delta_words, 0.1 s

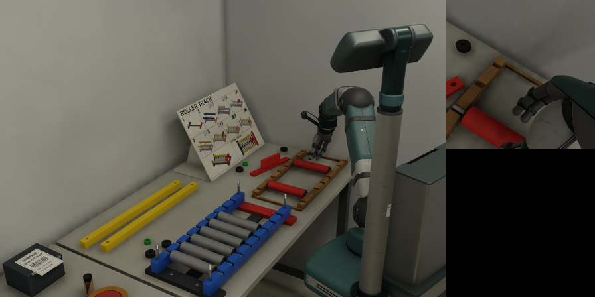R 336 895 1884, -40 91 -13, 52 34 79, 40, tips 15 19 124, 24 74 125, 6 75 125. Base. Camera 955, -1 41 91, 100 2 0

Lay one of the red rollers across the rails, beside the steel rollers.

R left 1 down 8 near 3 tipaway 0 close 1t500500500i500500500m500500500 B500500500
